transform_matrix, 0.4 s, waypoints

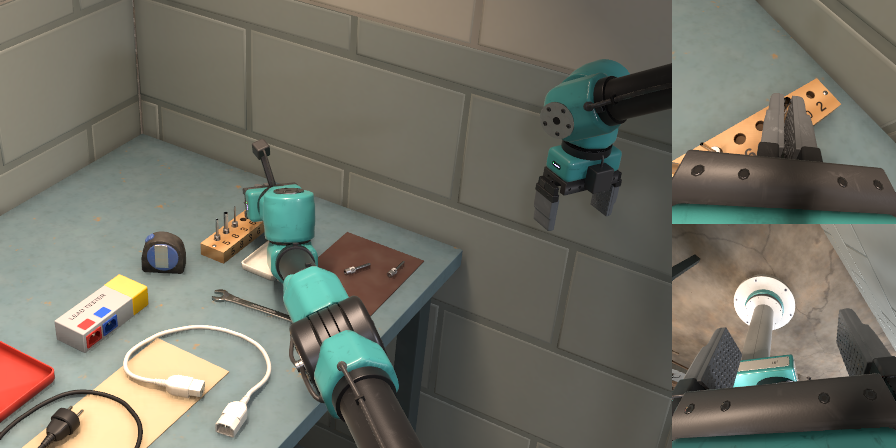R 541 -274 250, 0 0 -100, 0 -100 0, 94. L 1029 13 65, 92 -15 -36, -16 -99 -1, 5. Camera -441 638 1047, 74 -39 -55, -44 -90 4
right matrix: 1.000 0.000 0.000 0.541 0.000 -1.000 0.000 -0.274 0.000 0.000 -1.000 0.250; gripper: 0.094
left matrix: 0.359 -0.160 0.920 1.029 -0.065 -0.987 -0.147 0.013 0.931 -0.007 -0.364 0.065; gripper: 0.005

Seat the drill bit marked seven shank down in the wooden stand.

left matrix: 0.358 -0.160 0.920 1.030 -0.064 -0.987 -0.146 0.013 0.931 -0.007 -0.364 0.060; gripper: 0.000
